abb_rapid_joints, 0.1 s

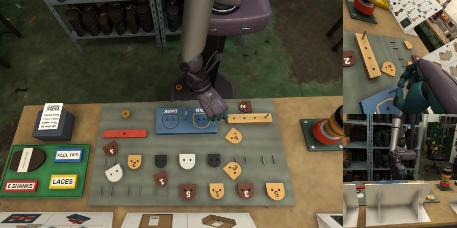R joints 24 39 0 122 -86 -36 29, 455 -38 948, 6 5 -100, 76 64 8, 0, tips 18 37 106, 19 54 108, 6 44 68, -10 42 60, -21 40 54. Torso joints 788. Base. Camera 743 -155 1634, -39 -6 -92, 0 100 -7
MoveAbsJ [23.9,38.6,0.4,122.5,-86.4,-36.2,29.2], vmax, fine, tool0;
g_MoveTo 0.0;
Set_thumb [17.8,36.5,106.1];
Set_index [19.2,53.6,107.8];
Set_middle [6.3,44.0,67.6];
Set_ring [-10.2,41.7,59.8];
Set_little [-21.4,40.5,54.3];
Set_torso [788.3];
Set_base [0.0,0.0,0.0];

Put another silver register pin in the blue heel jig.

MoveAbsJ [28.2,41.2,-3.4,117.5,-95.7,-41.3,32.8], vmax, fine, tool0;
Set_thumb [18.4,38.8,105.1];
Set_index [19.5,51.4,106.7];
Set_middle [6.3,44.0,68.0];
Set_ring [-10.6,41.7,59.2];
Set_little [-21.5,40.3,53.9];
Set_base [-0.2,-0.2,0.0];
